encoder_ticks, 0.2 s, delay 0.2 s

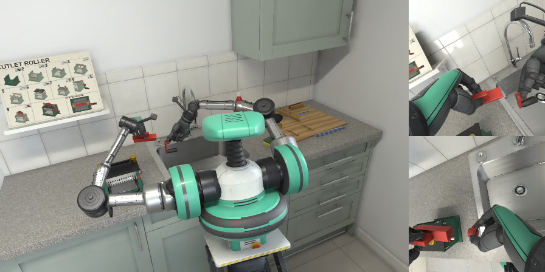R joints 128 6 -106 71 134 -56 94, 506 200 1100, -41 76 -50, 70 -9 -71, 6, tips 15 31 124, 16 60 125, 6 45 62, -10 43 56, -22 42 51. L joints 110 89 -67 123 81 -64 43, 499 309 1168, 38 -20 -90, -93 -5 -38, 8, tips 15 -33 124, 22 -55 126, 6 -57 125, -12 -46 119, -28 -52 110. Torso joints 210. Base. Camera -813 304 1805, 86 -19 -47, -25 -97 -7
3505,2121,844,2859,3574,1408,3116,6,15,31,124,16,60,125,6,45,62,-10,43,56,-22,42,51,3295,3059,1291,3442,2971,1321,2536,8,15,-33,124,22,-55,126,6,-57,125,-12,-46,119,-28,-52,110,210,0,0,2048

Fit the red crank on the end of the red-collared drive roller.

3505,2125,844,2862,3574,1409,3115,0,20,68,106,23,24,106,6,45,62,-10,43,55,-21,41,52,3295,3055,1291,3443,2968,1318,2539,0,17,-67,108,19,-32,114,4,-45,119,-11,-44,119,-28,-52,110,210,-18,48,2090
